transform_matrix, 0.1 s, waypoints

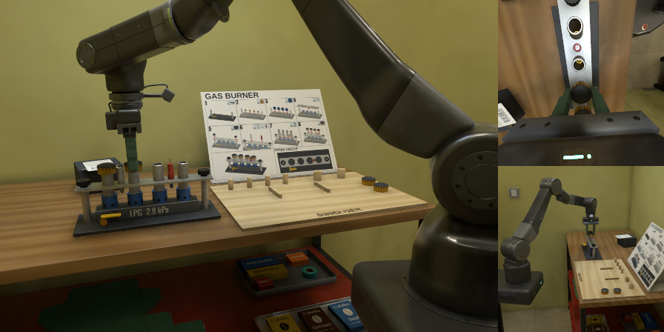R 411 544 134, 0 -1 -100, -97 -25 0, 38. Base. Camera -409 337 325, 97 -6 -24, -6 -100 -1
matrix: 0.248 -0.969 0.002 0.411 -0.969 -0.248 -0.005 0.544 0.005 0.000 -1.000 0.134; gripper: 0.038
base: 0.000 0.000 0.000

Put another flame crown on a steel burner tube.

matrix: 0.249 -0.969 -0.001 0.411 -0.969 -0.249 -0.003 0.545 0.003 0.002 -1.000 0.133; gripper: 0.049
